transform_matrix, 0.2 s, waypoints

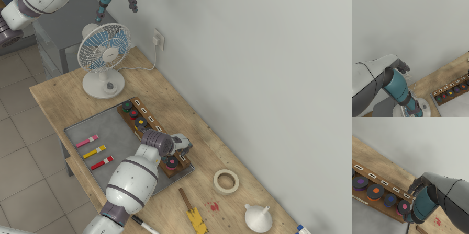R 849 -291 117, 1 0 -100, 100 -2 1, 59, tips 21 18 153, 34 98 155, 9 98 154. L 816 92 581, 0 0 -100, -100 0 0, 119, tips 21 14 152, 30 -130 154, 6 -130 154. Base. Camera 283 -814 1371, 44 43 -79, 79 -60 12
right matrix: 0.016 1.000 0.014 0.849 1.000 -0.016 -0.005 -0.291 -0.005 0.014 -1.000 0.117; gripper: 0.059; thumb: 0.021 0.018 0.153; index: 0.034 0.098 0.155; middle: 0.009 0.098 0.154
left matrix: -0.001 -1.000 -0.004 0.816 -1.000 0.001 -0.003 0.092 0.003 0.004 -1.000 0.581; gripper: 0.119; thumb: 0.021 0.014 0.152; index: 0.030 -0.130 0.154; middle: 0.006 -0.130 0.154
base: 0.000 0.000 0.000

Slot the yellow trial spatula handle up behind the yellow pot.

right matrix: 0.014 1.000 0.011 0.848 1.000 -0.014 -0.004 -0.290 -0.003 0.011 -1.000 0.128
left matrix: -0.001 -1.000 -0.004 0.817 -1.000 0.001 -0.002 0.092 0.003 0.004 -1.000 0.581
